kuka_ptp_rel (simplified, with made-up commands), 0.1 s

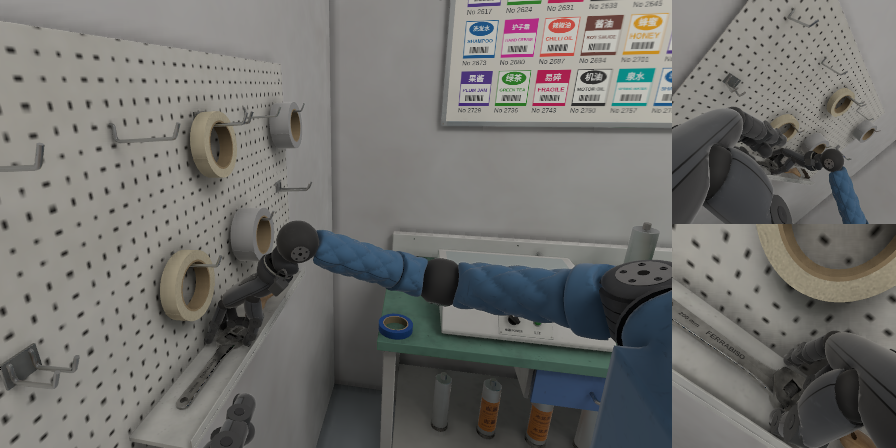R joints 69 37 -47 82 49 -82 29, 641 -278 323, 0 3 -100, 100 2 0, 16, tips 17 42 122, 30 112 121, 6 36 73, -18 107 121. L joints 40 41 -9 133 86 -57 83, 388 103 542, -18 -98 -13, -98 18 -3, 96, tips 17 13 122, 29 -106 123, 6 -107 125, -18 -107 121. Torso joints 491. Camera 334 275 762, 22 -92 -33, -97 -23 -1

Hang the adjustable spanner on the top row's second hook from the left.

R: PTP_REL {A1 0.00, A2 0.04, A3 0.05, A4 -0.12, A5 0.03, A6 0.08, A7 -0.15}
R: GRIP(11.6)
R: SET_index({index_x -0.6, index_y -1.5, index_z 0.3})
L: PTP_REL {A1 0.00, A2 0.01, A3 0.01, A4 0.07, A5 -0.02, A6 0.00, A7 0.06}
